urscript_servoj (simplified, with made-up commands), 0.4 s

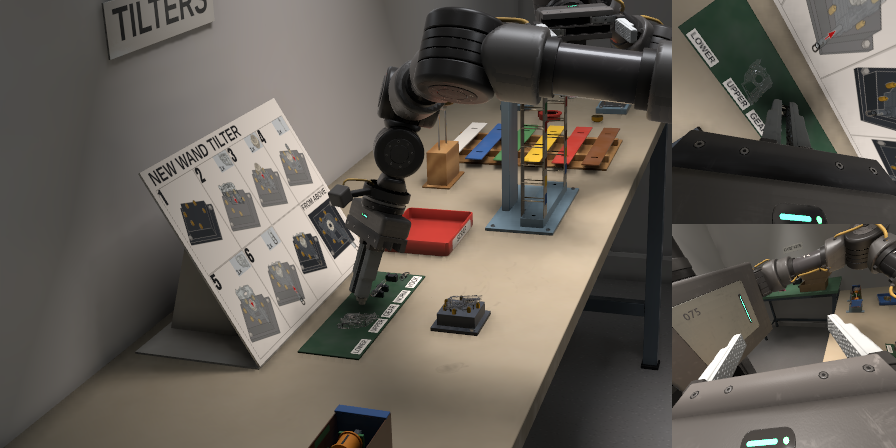R joints 65 39 -40 117 -48 49 -100, 377 -72 355, -50 86 -7, 87 50 0, 110. L joints 100 13 -122 79 -71 -2 25, 638 228 37, 22 26 -94, 76 -65 0, 8. Torso joints 717. Base. Camera -24 1592 672, 43 -84 -33, -90 -44 -6
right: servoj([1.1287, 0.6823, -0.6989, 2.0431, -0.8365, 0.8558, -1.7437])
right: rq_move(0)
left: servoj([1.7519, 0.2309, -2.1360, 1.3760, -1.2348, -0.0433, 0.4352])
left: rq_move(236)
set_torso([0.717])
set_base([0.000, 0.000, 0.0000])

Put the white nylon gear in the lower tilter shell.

right: servoj([1.1281, 0.6824, -0.6999, 2.0427, -0.8368, 0.8557, -1.7453])
left: servoj([1.8427, 0.2880, -2.1119, 1.6508, -1.3001, -0.0552, 0.6379])
left: rq_move(242)
set_base([0.000, 0.000, 0.0001])
